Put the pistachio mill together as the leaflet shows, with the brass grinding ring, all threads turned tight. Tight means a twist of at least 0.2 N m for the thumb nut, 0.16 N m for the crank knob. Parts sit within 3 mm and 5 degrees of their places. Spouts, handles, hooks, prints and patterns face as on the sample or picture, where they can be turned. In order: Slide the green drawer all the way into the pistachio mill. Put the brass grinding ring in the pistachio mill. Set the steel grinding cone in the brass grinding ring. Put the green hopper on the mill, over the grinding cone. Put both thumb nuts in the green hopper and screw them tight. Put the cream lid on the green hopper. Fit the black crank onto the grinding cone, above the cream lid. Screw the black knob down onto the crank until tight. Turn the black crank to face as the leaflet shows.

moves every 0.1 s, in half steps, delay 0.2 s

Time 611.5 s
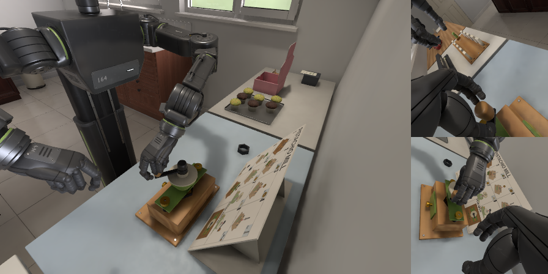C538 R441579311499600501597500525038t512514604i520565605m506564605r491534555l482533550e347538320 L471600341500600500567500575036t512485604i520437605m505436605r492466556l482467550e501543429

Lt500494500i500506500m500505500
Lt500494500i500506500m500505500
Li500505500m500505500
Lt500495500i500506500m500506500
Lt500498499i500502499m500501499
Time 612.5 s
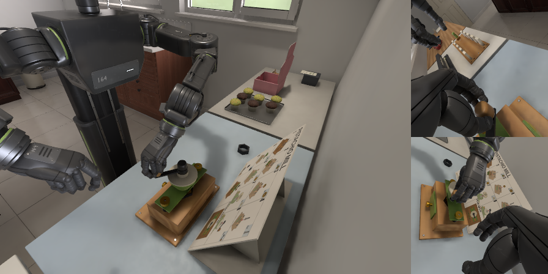C538 R441579311499600501597500525038t512514604i520565605m506564605r491534555l482533550e347538320 L471600341500600500567500574017t513476604i520446605m505446605r492466555l482467549e501543429

L504498488500474500500r500500498l500500498
L508498483500464500500
L509498482498458499500r500500498l500500498e495472491
L510498480498458499500e490466490
L511498483498460499500e491480488
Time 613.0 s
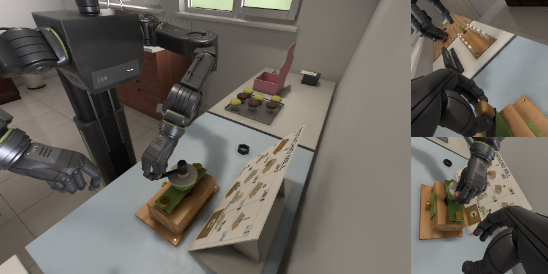C538 R441579311499600501597500525038t512514604i520565605m506564605r491534555l482533550e347538320 L472600339500600500558500582017t513475604i520446605m505446605r492466551l482467547e500541428

L511498486500466500500r500499498l500499498e494492495
L511498489499470502500e495498494
L510498490499474502500e495500494
L509498492498476499500e495502494
L508498493498478499500r500499499l500499499e497504498
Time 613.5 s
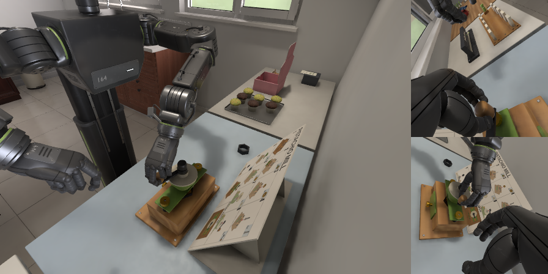C538 R441579311499600501597500525038t512514604i520565605m506564605r491534555l482533550e347538320 L474600335500600500534500594017t513475604i520446605m505446605r492466549l482467544e499537427

L508498493498478499500e497506498
L509498495500478500500e495504494
L509498495500476500500e495506494
L509498495500478500500r499499499e495508494
L508498496500480500500e496512495
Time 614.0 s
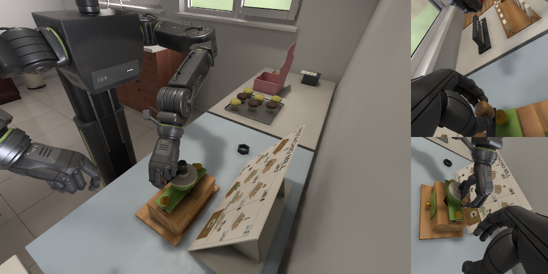C538 R441579311499600501597500525038t512514604i520565605m506564605r491534555l482533550e347538320 L476600333500600500519500598017t513475604i520446605m505446605r492465548l482465543e499538426

L507498498500484500500e496510495
hold
hold
hold
hold
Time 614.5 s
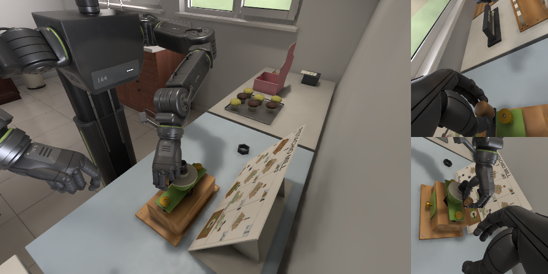C538 R441579311499600501597500525038t512514604i520565605m506564605r491534555l482533550e347538320 L478600331500600500506500600017t513475604i520446605m505446605r491464547l482465543e498539426

hold
Lt500496499i500503499m500502499
Lt500501500i500501500m500501500
Li500499500m500499500
Lt500501500i500498500m500498500
Lt500502500i500497500m500497500
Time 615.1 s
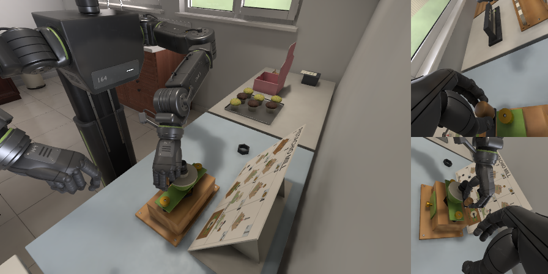C538 R441579311499600501597500525038t512514604i520565605m506564605r491534555l482533550e347538320 L478600331500600500506500600019t513477604i520445605m505446605r491464547l482465543e498539426

Lt500503500i500497500m500497500
Lt500508500i500492500m500491500r500501503l500500502
Lt500508500i500492500m500491500l500501503
Lr500501506l501502505
Lr500501504l500501503
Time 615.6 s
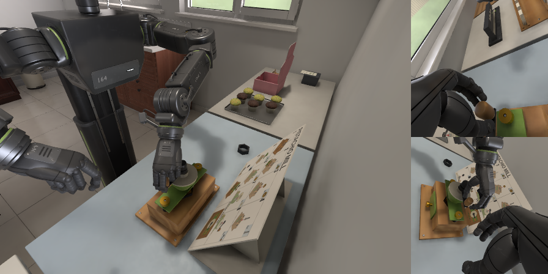C538 R441579311499600501597500525038t512514604i520565605m506564605r491534555l482533550e347538320 L478600331500600500506500600031t512482604i520439605m505439605r491465548l482465544e498539426

Lr500500503l500500503
Lr500500502l500500502
L499494502
L499488502l501500501e500506500
L499476507r500500501l501500501e506508505
L503460515e513502515
